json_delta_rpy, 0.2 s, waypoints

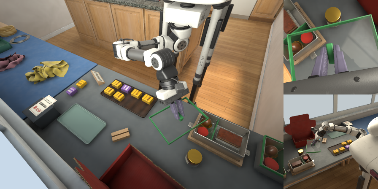R 719 229 997, 25 51 -82, 90 -43 1, 13. Base. Camera 1029 302 1470, -51 -41 -75, -56 82 -7

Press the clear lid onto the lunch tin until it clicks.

{"arm": {"position": {"x": -12.7, "y": 24.9, "z": 13.9}, "rotation": {"roll": 0.5, "pitch": -0.1, "yaw": -9.5}, "grip": 0.00}, "base": {"forward": -0.6, "left": -0.1, "turn_left": 0.0}}
